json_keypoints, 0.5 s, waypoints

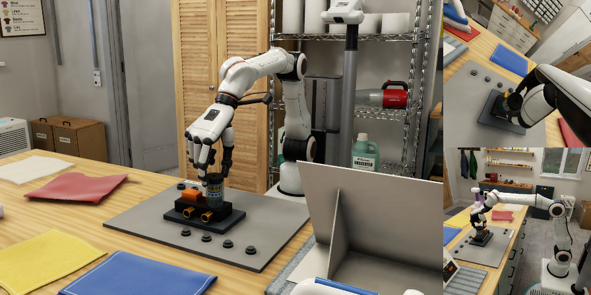R 717 -12 151, -1 -1 -100, 98 -19 -1, 36, tips 22 27 176, 22 107 178, 9 62 105, -14 57 94, -30 56 84. Base. Camera 1719 571 578, -84 -47 -29, -48 88 -2
{"arm": {"points": [718.2, -10.6, 270.8, 689.0, -6.2, 151.1, 744.3, -17.0, 150.5], "thumb": [21.5, 26.6, 176.4], "index": [21.6, 106.9, 178.1], "middle": [9.2, 61.6, 105.2], "ring": [-14.1, 57.0, 93.7], "little": [-30.3, 56.0, 83.9]}, "base": [0.0, 0.0, 0.000]}

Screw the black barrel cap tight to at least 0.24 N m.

{"arm": {"points": [716.9, -13.7, 271.9, 691.0, -24.5, 151.9, 743.0, -1.7, 152.0], "thumb": [21.0, 26.6, 176.4], "index": [21.6, 106.8, 178.1], "middle": [9.2, 61.7, 105.4], "ring": [-14.1, 57.4, 93.3], "little": [-29.7, 55.6, 84.6]}}
